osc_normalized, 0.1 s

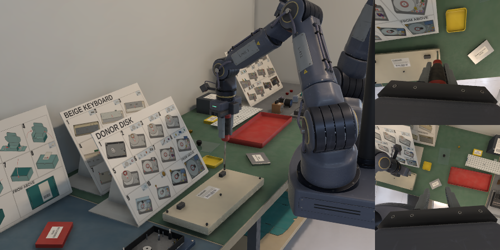R 328 -329 463, 39 5 -92, 15 -99 1, 38. L 424 -104 171, 1 0 -100, -37 -93 0, 29. Base. Camera -45 1360 754, 36 -87 -34, -93 -37 -2

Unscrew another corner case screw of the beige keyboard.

[0.000, 0.000, 0.000, 0.000, 0.000, 0.000, 0.30, 0.002, 0.006, 0.005, 0.002, -0.006, -0.353, 0.99, 0.000, 0.000, 0.000]
